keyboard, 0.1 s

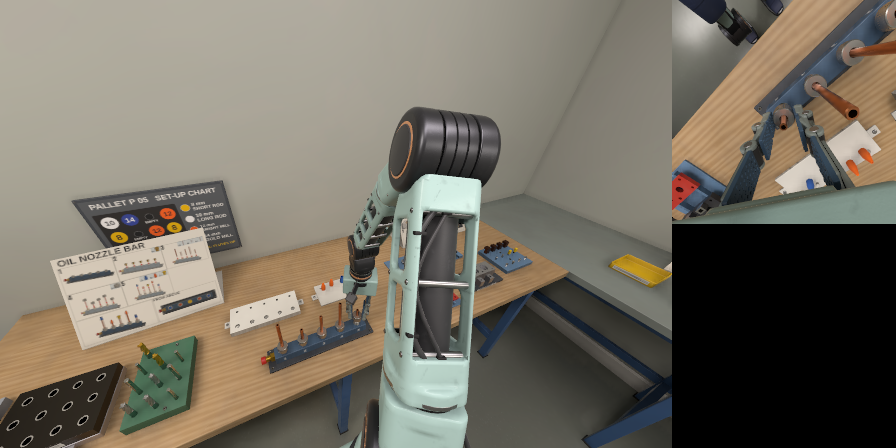R 69 646 449, 0 100 0, -99 0 12, 30. Base. Camera 740, 0 55 83, 100 0 0

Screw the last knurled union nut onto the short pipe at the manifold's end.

> d1 f4 q3 x30
